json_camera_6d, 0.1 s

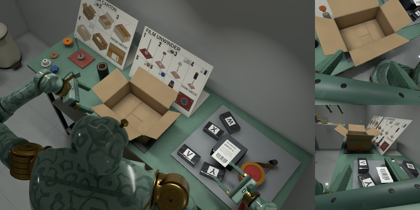R 267 268 1195, -59 -57 57, 73 -68 7, 77. L -291 -22 1274, 60 32 73, 23 81 -54, 110. Base. Camera 1312, 1 -55 -83
{"right": {"position": [0.267, 0.268, 1.195], "rotation": [-0.347, -0.455, -0.820, 0.728, -0.682, 0.071], "gripper": 0.077}, "left": {"position": [-0.291, -0.022, 1.274], "rotation": [0.768, -0.489, -0.414, 0.225, 0.811, -0.540], "gripper": 0.110}, "base": [0.000, 0.000, 0.000]}

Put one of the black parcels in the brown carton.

{"right": {"position": [0.260, 0.266, 1.213], "rotation": [-0.434, -0.517, -0.738, 0.657, -0.742, 0.133], "gripper": 0.066}, "left": {"position": [-0.291, -0.022, 1.274], "rotation": [0.768, -0.489, -0.413, 0.225, 0.811, -0.540], "gripper": 0.110}, "base": [0.000, 0.000, 0.000]}
